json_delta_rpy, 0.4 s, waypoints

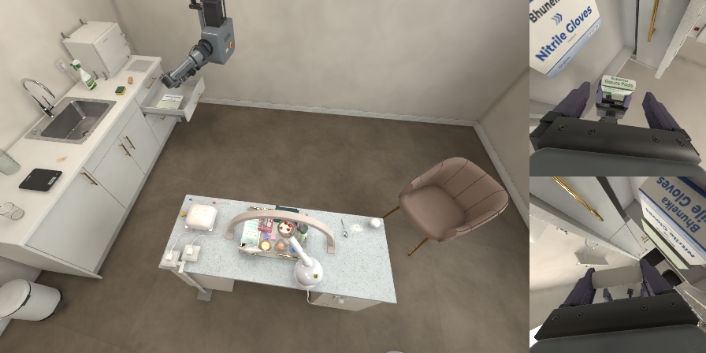R 552 22 818, 44 90 -1, -48 22 -85, 75. L 504 115 867, 64 -58 -51, 47 -22 85, 94. Base. Camera -994 1919 2246, 17 -55 -82, -96 -29 0

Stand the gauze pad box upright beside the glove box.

{"right": {"position": {"x": 0.6, "y": 0.5, "z": 0.5}, "rotation": {"roll": -0.1, "pitch": -0.2, "yaw": 0.0}, "grip": 0.78}, "left": {"position": {"x": 17.5, "y": -16.8, "z": -14.3}}}
